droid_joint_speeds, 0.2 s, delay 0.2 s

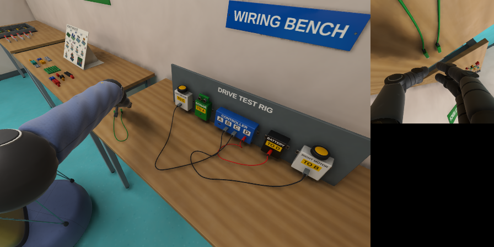R joints 92 61 -109 118 -28 11 10, 701 -124 73, 16 75 -64, -78 49 38, 15, tips 0 -19 177, 15 18 178, -15 18 178. Torso joints 606. Base. Camera 501 -992 648, 45 58 -67, 78 -62 -1

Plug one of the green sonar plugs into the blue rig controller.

[-0.01, 0.00, 0.00, -0.02, 0.00, 0.01, -0.01, 0.90, 0.000, 0.000, 0.000, 0.000, 0.000, 0.000, 0.000, 0.000, 0.000, 0.000, 0.000, 0.000, 0.00]
